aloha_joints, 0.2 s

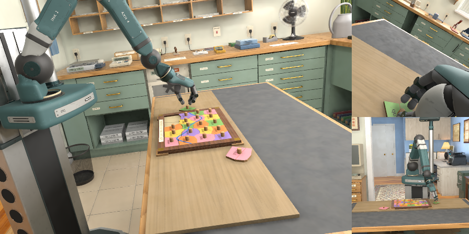R joints -37 31 124 -14 23, 457 334 48, -8 23 -97, 94 33 0, 15, tips 15 32 125, 24 61 125, 6 62 125. Torso joints 660. Camera 814 -698 377, -35 87 -34, 94 33 -12
[-0.647, 0.549, 2.162, -0.252, 0.394, 0.15, 0.015, 0.032, 0.125, 0.024, 0.061, 0.125, 0.006, 0.062, 0.125, 0.660]

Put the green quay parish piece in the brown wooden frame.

[-0.646, 0.575, 2.158, -0.273, 0.393, 0.08, 0.015, 0.038, 0.125, 0.024, 0.057, 0.125, 0.006, 0.057, 0.125, 0.660]
